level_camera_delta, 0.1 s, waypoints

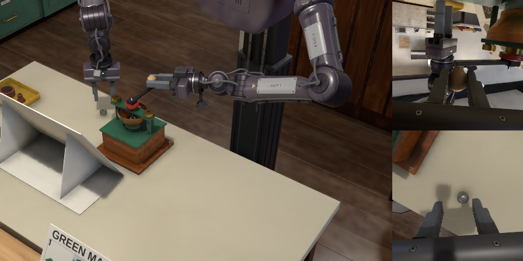R -265 1113 1523, 1 100 0, -99 1 -10, 42. L -104 995 1447, -97 12 21, -21 0 -98, 25. Base. Camera 1200, 2 63 77, 100 -3 0

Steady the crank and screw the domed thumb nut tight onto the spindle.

R488546517500491500500 L500499500500500500491 B500500500
